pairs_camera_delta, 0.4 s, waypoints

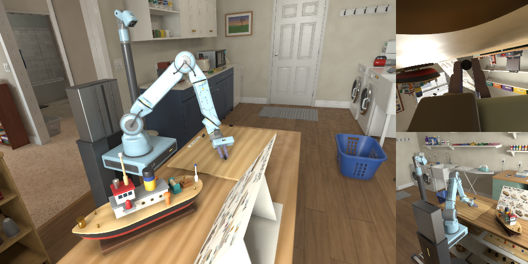R 118 114 1054, 24 84 -48, 97 -16 20, 15. Base. Camera 1390, -6 -92 -39

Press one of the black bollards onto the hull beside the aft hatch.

position x=-43 y=-57 z=-119 rotation rx=+22.7 ry=+6.8 rz=+6.8 grip=-15 | base forward=+0 left=+0 turn_left=+0.0
